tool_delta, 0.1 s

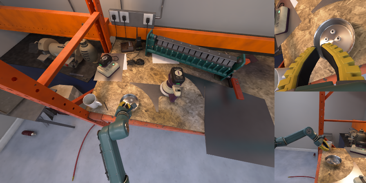R -78 579 210, -2 69 73, 87 37 -32, 7. Base. Head 10 62. Camera 896, 0 88 47, 100 0 0

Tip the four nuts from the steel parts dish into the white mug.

R496506502496496509511
